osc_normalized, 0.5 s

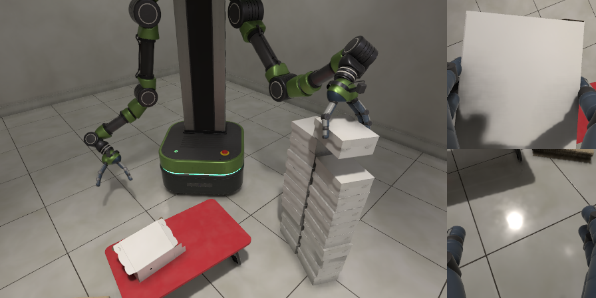R 390 -391 237, 73 28 -63, 39 -92 5, 126, tips 0 -75 146, 12 74 147, -12 74 147. L 667 522 691, 48 15 -87, 29 -96 0, 115, tips 0 67 146, 12 -66 147, -12 -66 147. Camera 1405 204 1093, -84 -5 -54, -6 100 0

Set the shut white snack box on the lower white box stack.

[0.000, 0.000, 0.000, 0.000, 0.000, 0.000, -1.00, 0.000, 0.000, 0.000, 0.000, 0.000, 0.000, 0.000, 0.000, 0.000, -0.016, 0.124, -0.362, -0.004, 0.003, 0.011, -0.59, 0.000, 0.000, 0.000, 0.000, 0.000, 0.000, 0.000, 0.000, 0.000]
